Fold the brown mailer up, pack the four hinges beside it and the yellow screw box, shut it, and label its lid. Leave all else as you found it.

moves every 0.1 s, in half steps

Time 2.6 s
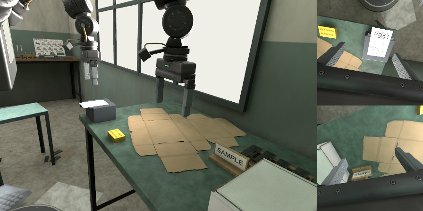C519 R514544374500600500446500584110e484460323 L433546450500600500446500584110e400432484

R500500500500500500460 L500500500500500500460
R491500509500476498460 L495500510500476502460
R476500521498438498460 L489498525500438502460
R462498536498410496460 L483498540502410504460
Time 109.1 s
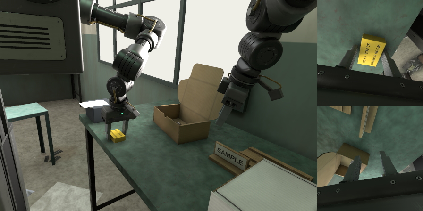C519 R552553380485594531456522413043e554463302 L466591416490599514419500441056e495492454

hold
L498500500500500500497
hold
L500500500500500500497
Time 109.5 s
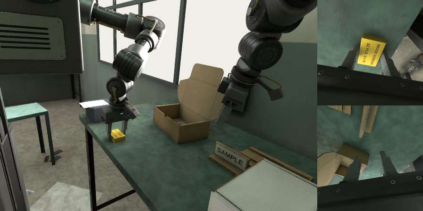C519 R552553380485594531456522413043e554463302 L466591416490599514419500441050e495492454

L500500500
L500500500500500500497
hold
L500500500500500500497
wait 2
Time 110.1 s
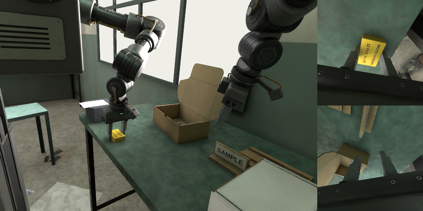C519 R552553380485594531456522413043e554463302 L466591416490599514419500441045e495493454

L500494500
L500468500
L502436502
L512410508
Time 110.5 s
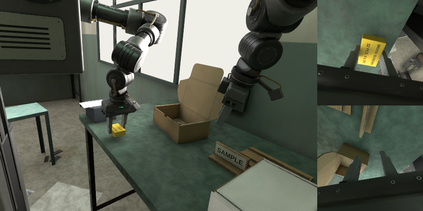C519 R552553380485594531456522413043e554463302 L467583417490599514419500441044e496487455

L528402520502502500500
L560422539502506500500
L591448557500510500500
L611466569500510500500e475442576
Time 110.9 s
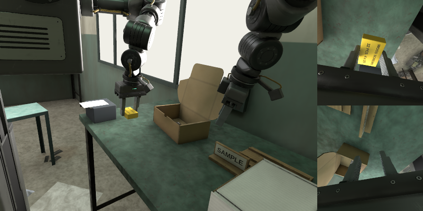C519 R552553380485594531456522413043e554463302 L480568425490598515416500445044e495470464

L613474573500510500500e475450564
L613480571500512500500e478462548
L613484571500512500500e482472538
L615494571500512500500e490484520
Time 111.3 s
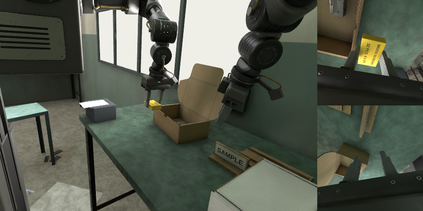C519 R552552380485594531456522413043e554463302 L503565440491598515412499452044e491462475

L613500571500512498500
L601516563500510498500
L581528551500508498500
L546526530
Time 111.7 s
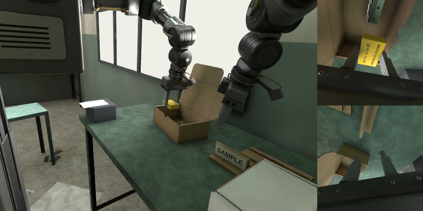C519 R552553380485594531456522413043e554463302 L522568452492599515410499457044e491463475

hold
hold
hold
hold
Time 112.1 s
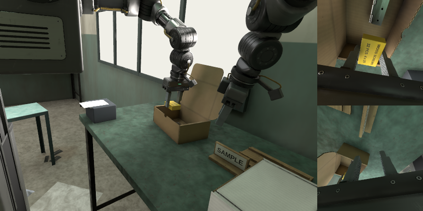C519 R552553380485594531456522413043e554463302 L523569452493599515410500457044e491465475

L500500500
hold
L500500498
hold
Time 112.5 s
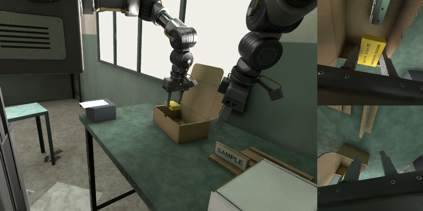C519 R552553380485594531456522413043e554463302 L523569452493599515409500457044e491465475

hold
hold
L498536500
L498572502
L498592502
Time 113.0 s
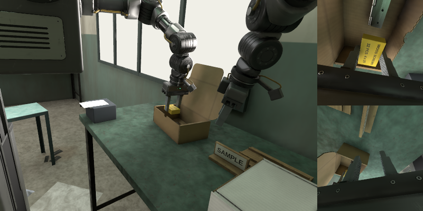C519 R552553380485594531456522413043e554463302 L523573452493599515409500458044e492470474

L500586502
L498566500
L498540500
L500518500
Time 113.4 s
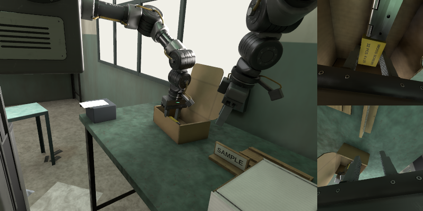C519 R552553380485594531456522413043e554463302 L523590453493599515410500457044e492481471

hold
hold
hold
L500500500502500500516
hold
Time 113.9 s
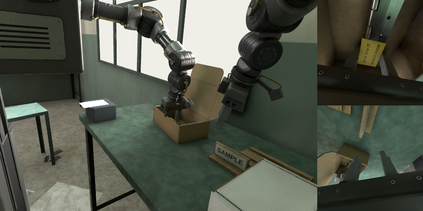C519 R552553380485594531456522413043e554463302 L523590453493598516409500457044e492481471

L500500500500500500500
hold
hold
hold
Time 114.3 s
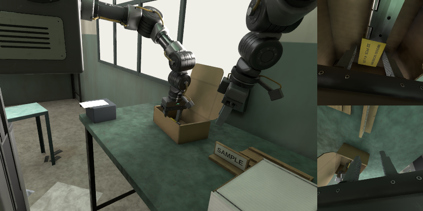C519 R552553380485594531456522413043e554463302 L523591453493598516409500458060e492482471

L500480500
L500446500
L500418500
L500408500
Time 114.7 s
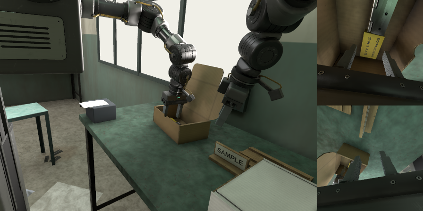C519 R552553380485594531456522413043e554463302 L523581453493598516409500457060e492474473

L498408500
L500406500
L500428500
L500464500
